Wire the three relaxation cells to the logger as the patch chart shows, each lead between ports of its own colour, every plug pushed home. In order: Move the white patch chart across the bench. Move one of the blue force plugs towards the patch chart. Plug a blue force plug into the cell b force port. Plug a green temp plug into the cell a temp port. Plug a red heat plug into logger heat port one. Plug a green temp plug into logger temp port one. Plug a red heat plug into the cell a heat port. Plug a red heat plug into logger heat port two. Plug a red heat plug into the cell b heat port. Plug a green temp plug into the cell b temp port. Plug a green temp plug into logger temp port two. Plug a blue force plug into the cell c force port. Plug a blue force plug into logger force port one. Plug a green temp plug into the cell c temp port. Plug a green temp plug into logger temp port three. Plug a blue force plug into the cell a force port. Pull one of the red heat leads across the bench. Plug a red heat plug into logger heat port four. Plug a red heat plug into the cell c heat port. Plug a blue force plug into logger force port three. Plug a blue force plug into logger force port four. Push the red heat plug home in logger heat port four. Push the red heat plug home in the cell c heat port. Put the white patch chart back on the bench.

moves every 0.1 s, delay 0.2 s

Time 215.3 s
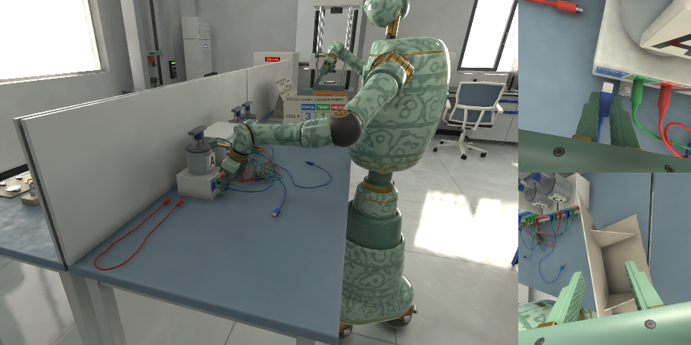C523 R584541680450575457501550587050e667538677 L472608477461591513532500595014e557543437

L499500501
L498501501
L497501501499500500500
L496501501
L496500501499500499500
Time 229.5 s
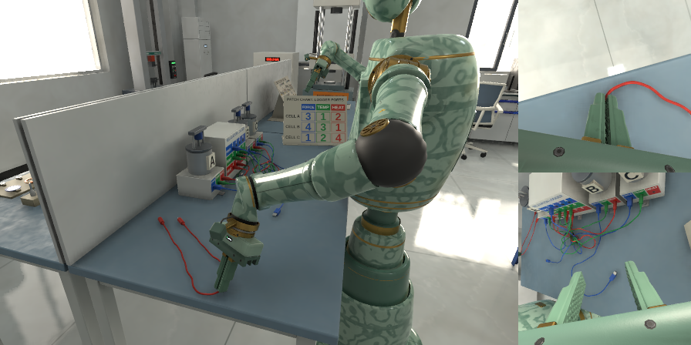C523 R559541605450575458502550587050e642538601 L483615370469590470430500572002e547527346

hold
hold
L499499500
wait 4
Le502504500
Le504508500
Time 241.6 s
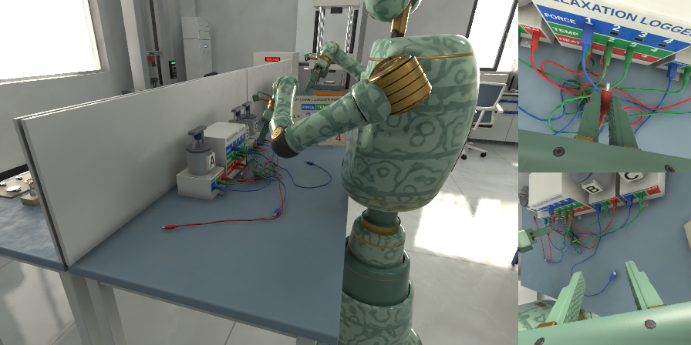C523 R559541605450575458502550587050e642538601 L504579525460591513531500595011e522557451

B500469500
B500468500
B500473500
B500482500
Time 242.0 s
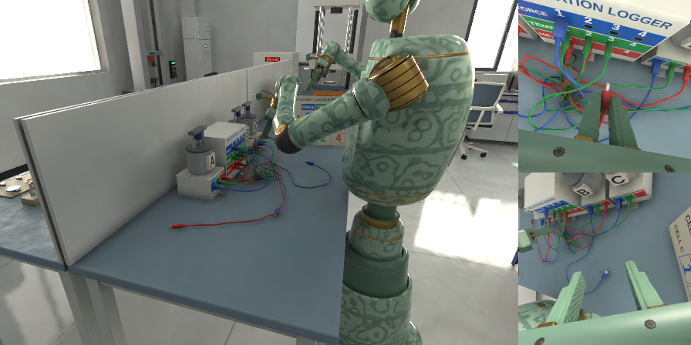C523 R562541616450575458502550587050e645538610 L508579536460591513531500595011e525557460

hold
hold
hold
hold
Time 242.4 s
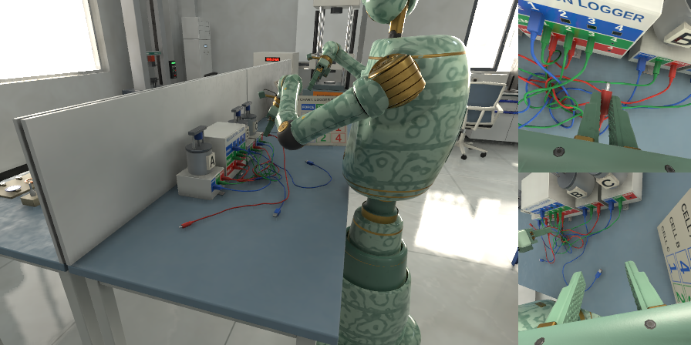C523 R564541622450575458502550587050e647538618 L510579542460591513531500595011e528557468

hold
hold
hold
hold
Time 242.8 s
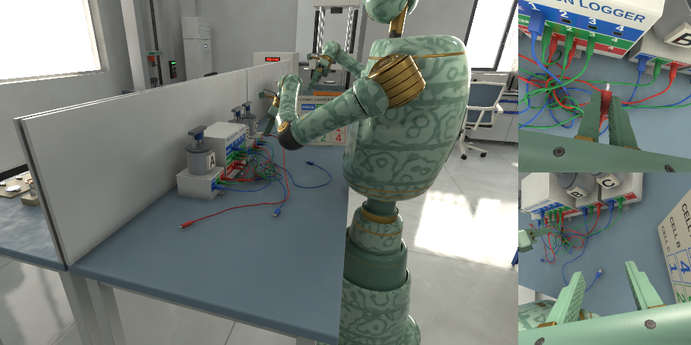C523 R564541622450575458502550587050e647538618 L510579542460591513531500595011e528557468

L500500500
L499505500
L498511501
L497521502500500499500
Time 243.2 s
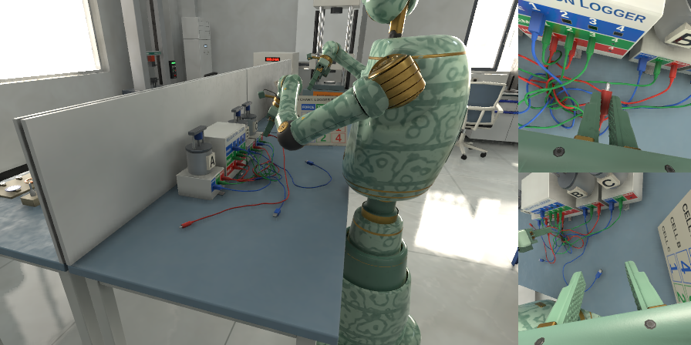C523 R564541622450575458502550587050e647538618 L509580542460591513531500595011e528557467

L496530503500500498500
L493536504500500498500
L490538504500500498500
L488535504500500499500
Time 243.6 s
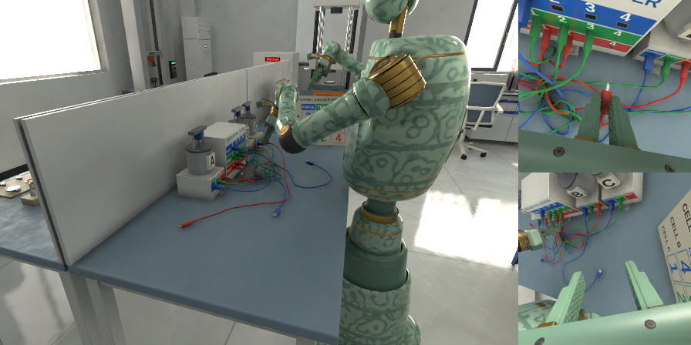C523 R564541622450575458502550587050e647538618 L508590543461591513531500595011e529559466

L486529505
L485522505
L486515505
L488508504
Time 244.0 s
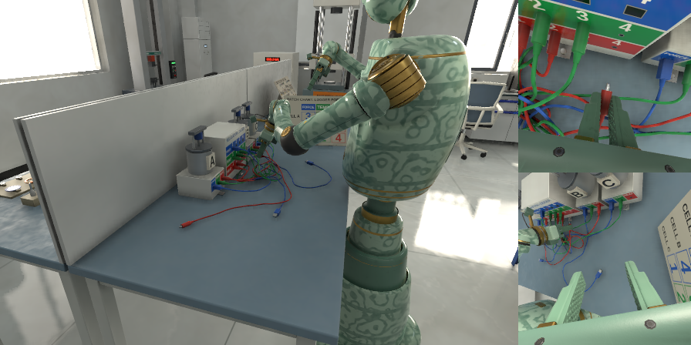C523 R564541622450575458502550587050e647538618 L502605545463592512531501595011e530560467

L491503503
L494501502
L497500501
hold
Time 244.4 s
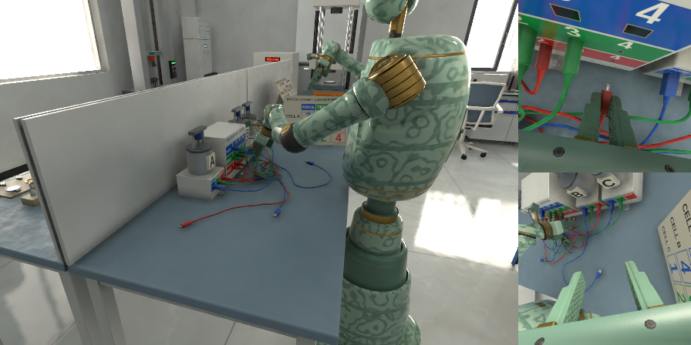C523 R564541622450575458502550587050e647538618 L497608547463592512531500595011e530559468

hold
L499499500
L497499501
L495499503
L494499504499500500500
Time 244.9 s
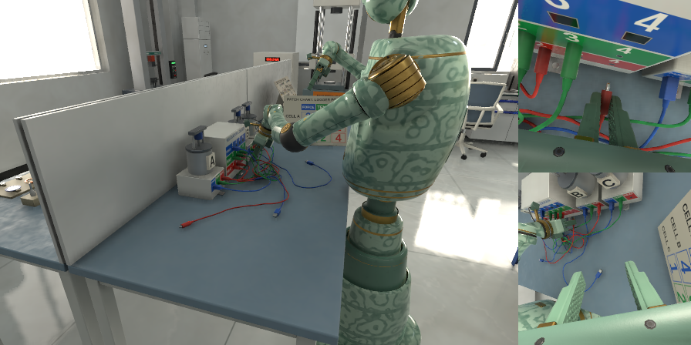C523 R564541622450575458502550587050e647538618 L496608547462592512531500595011e530558469

L494498504
L494498503
L494499502500499501500
L495499502
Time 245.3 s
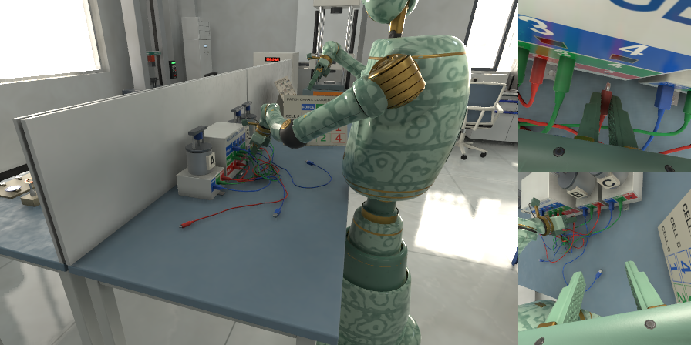C523 R564541622450575458502550587050e647538618 L494608549463592511531501595011e530556471

L496499501
L496499501
L497500501
L497500501
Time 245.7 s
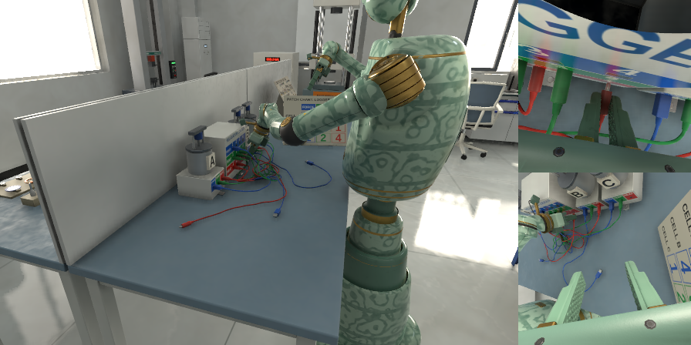C523 R564541622450575458502550587050e647538618 L492608549462592511531502595011e530555473

hold
hold
L498500500
L500500499
L503500499e497501496
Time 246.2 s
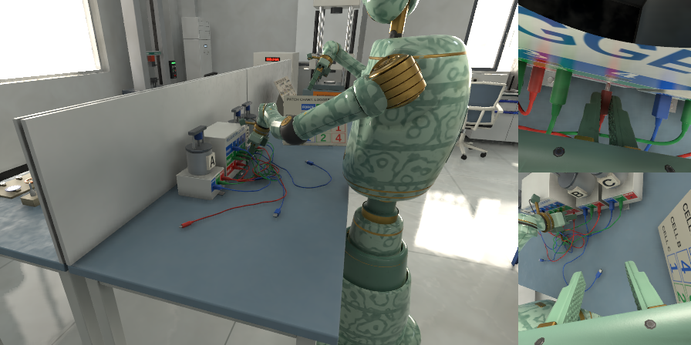C523 R564541622450575458502550587050e647538618 L492608549462592510530502595011e530554474

L506500498e498501495
L506499497
L505499498
hold
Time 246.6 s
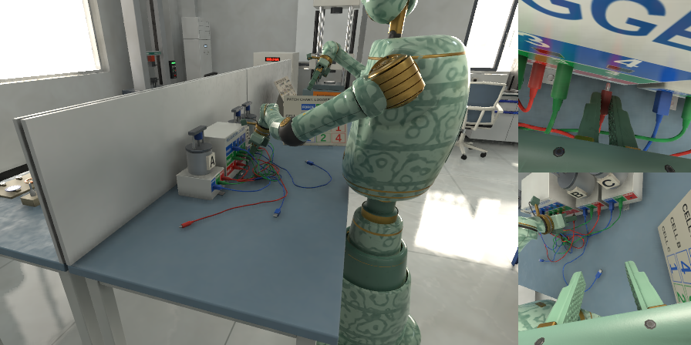C523 R564541622450575458502550587050e647538618 L493608549462592511531501595011e530555472

L501500499
hold
hold
L499499499
L498500499500501499500
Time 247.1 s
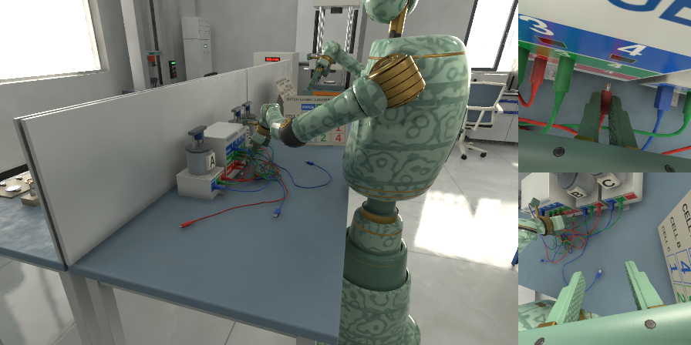C523 R564541622450575458502550587050e647538618 L494608549462592511531501595011e530556472

L496500498
L495499498
L496499499500501500500
L497499501
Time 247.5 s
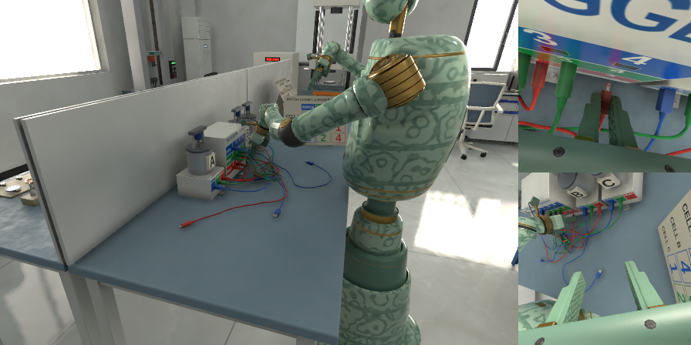C523 R564541622450575458502550587050e647538618 L493608548463592511531501595011e529555471

L496500501
L496500501
L498499501501500500500
L498500501
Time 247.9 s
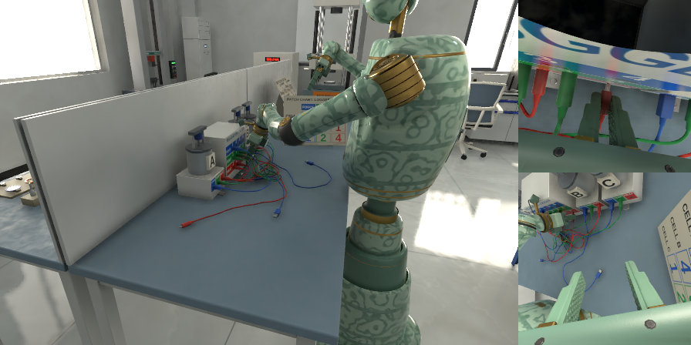C523 R564541622450575458502550587050e647538618 L491608548463592511532501595011e529554472

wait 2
L498500501
L497500501
L495500502
L493500502
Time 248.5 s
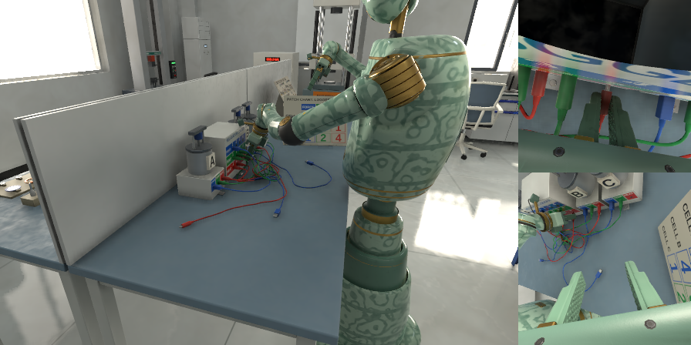C523 R564541622450575458502550587050e647538618 L491608548463592512532501595011e529554472

L492500503
L491500503
L491500503
L493500503
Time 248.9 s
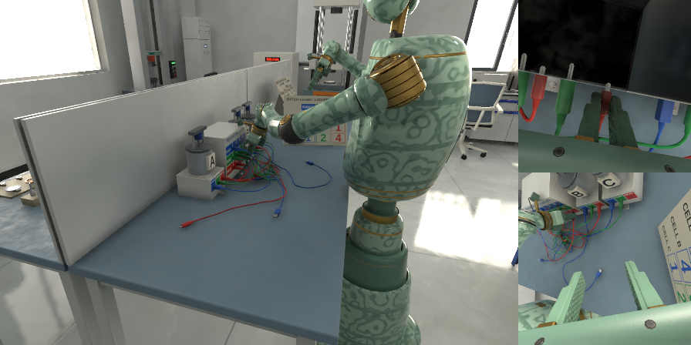C523 R565541621449575458502550587050e647538618 L490608549464593511532501595011e529553473

hold
hold
hold
L497500501
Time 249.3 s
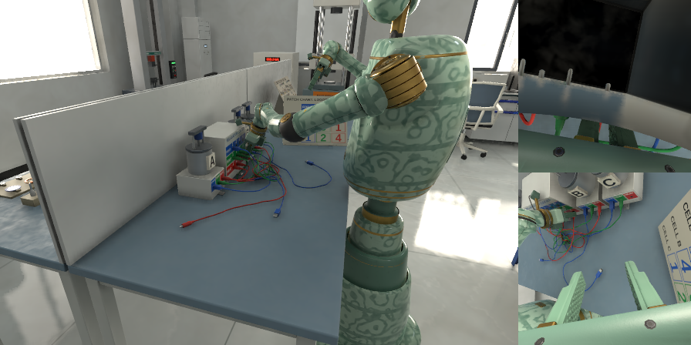C523 R565540621449575458502550587050e647538618 L489608549464593511532501595011e529552474

L501500500
L502500499
hold
hold
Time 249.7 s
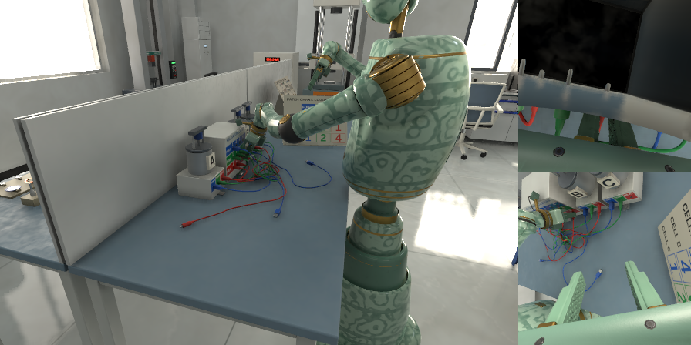C523 R564541622450575458502550587050e647538618 L489608549463592511532501595011e529553473

hold
L501499500500500500519
hold
hold
